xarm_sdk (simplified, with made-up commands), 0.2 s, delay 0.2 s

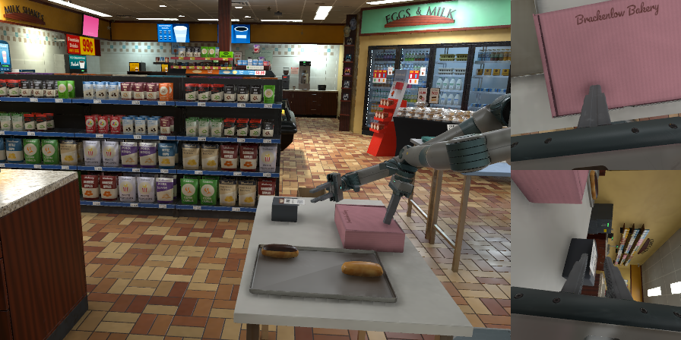R 860 -206 92, 73 67 -13, 17 1 98, 33. L 596 60 86, 24 0 -97, 0 -100 0, 0. Base. Camera 983 1612 630, 7 -97 -23, -100 -8 2
right.set_servo_cartesian([859.8, -206.1, 92.2, 97.8, -6.4, 131.7])
right.set_gripper_position(222)
left.set_servo_cartesian([596.1, 59.9, 86.4, -180.0, -14.1, 0.1])
left.set_gripper_position(0)
base.move(0.0, 0.0, 0.0)

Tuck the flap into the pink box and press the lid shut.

right.set_servo_cartesian([866.2, -207.5, 90.6, 99.0, -8.0, 130.6])
left.set_servo_cartesian([595.5, 60.1, 83.4, -179.9, -14.0, 0.0])
base.move(0.1, 0.0, 0.0)
